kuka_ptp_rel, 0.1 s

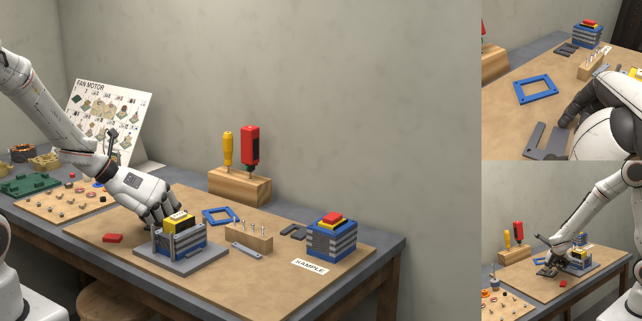R joints -18 5 136 -87 47 153, 578 23 840, 48 13 -87, 25 -97 -1, 28, tips 21 32 176, 22 101 178, 9 62 104, -14 58 90, -31 56 82. Torso joints 407. Base. Camera -414 -1049 1496, 73 59 -33, 62 -78 -2

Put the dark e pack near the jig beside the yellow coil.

PTP_REL {A1 -0.40, A2 0.01, A3 -0.54, A4 0.97, A5 1.24, A6 -0.76}
GRIP(28.1)
